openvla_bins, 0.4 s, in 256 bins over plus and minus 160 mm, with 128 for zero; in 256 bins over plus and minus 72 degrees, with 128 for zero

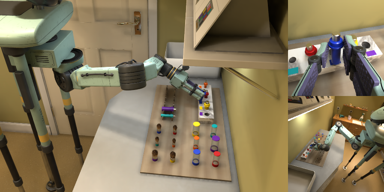R 265 -15 1355, 82 58 -4, -40 51 -76, 25. Base. Camera 868, -3 -82 -57

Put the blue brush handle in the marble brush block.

145 130 126 128 132 123 33 128 128 128
